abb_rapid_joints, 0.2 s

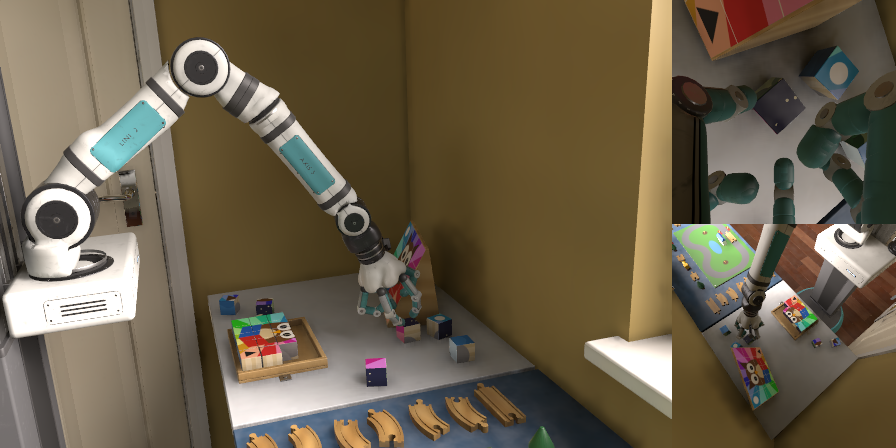R joints 1 43 102 11 12 75, 697 4 74, 40 3 -91, 8 -100 0, 51, tips 0 -47 146, 26 -8 108, 16 21 146, -16 22 146, -25 -8 108. Torso joints 632. Base. Camera 258 -1185 631, 24 93 -27, 96 -26 -6
MoveAbsJ [0.6,42.7,102.0,10.6,11.6,74.8], vmax, fine, tool0;
g_MoveTo 51.1;
Set_thumb [0.0,-47.4,146.3];
Set_index [25.9,-8.2,108.3];
Set_middle [15.7,21.5,146.4];
Set_ring [-15.7,21.6,146.4];
Set_little [-25.4,-8.2,108.3];
Set_torso [631.9];
Set_base [0.0,0.0,0.0];

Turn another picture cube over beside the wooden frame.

MoveAbsJ [0.4,46.2,99.3,11.3,10.8,74.1], vmax, fine, tool0;
g_MoveTo 50.9;
Set_thumb [0.0,-48.0,146.1];
Set_index [26.0,-8.2,108.3];
Set_middle [16.3,22.2,146.5];
Set_ring [-16.1,22.0,146.5];
Set_little [-25.5,-8.2,108.2];
Set_base [-0.1,-0.2,0.0];
